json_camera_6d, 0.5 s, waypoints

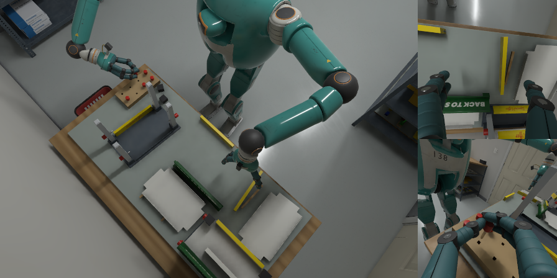R -302 -276 1151, 92 32 23, -9 73 -68, 3, tips 0 -11 144, 12 4 143, -12 14 146. L 117 118 990, -1 47 88, 75 59 -31, 126, tips 0 75 146, 12 -74 146, -12 -74 147. Base. Camera 1092, 1 -34 -94
{"right": {"position": [-0.302, -0.276, 1.151], "rotation": [0.380, -0.604, -0.701, -0.087, 0.731, -0.677], "gripper": 0.003, "thumb": [0.000, -0.011, 0.144], "index": [0.012, 0.004, 0.143], "middle": [-0.012, 0.014, 0.146]}, "left": {"position": [0.117, 0.118, 0.990], "rotation": [0.666, -0.657, 0.354, 0.746, 0.590, -0.309], "gripper": 0.126, "thumb": [0.000, 0.075, 0.146], "index": [0.012, -0.074, 0.146], "middle": [-0.012, -0.074, 0.147]}, "base": [0.000, 0.000, 0.000]}

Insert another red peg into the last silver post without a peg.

{"right": {"position": [-0.249, -0.271, 1.103], "rotation": [0.639, -0.707, -0.302, 0.457, 0.665, -0.590], "gripper": 0.000, "thumb": [0.000, -0.008, 0.143], "index": [0.012, 0.006, 0.144], "middle": [-0.012, 0.007, 0.144]}, "left": {"position": [0.117, 0.118, 0.991], "rotation": [0.666, -0.657, 0.353, 0.746, 0.590, -0.309], "gripper": 0.126, "thumb": [0.000, 0.074, 0.146], "index": [0.012, -0.074, 0.146], "middle": [-0.012, -0.074, 0.146]}, "base": [0.000, 0.000, 0.000]}
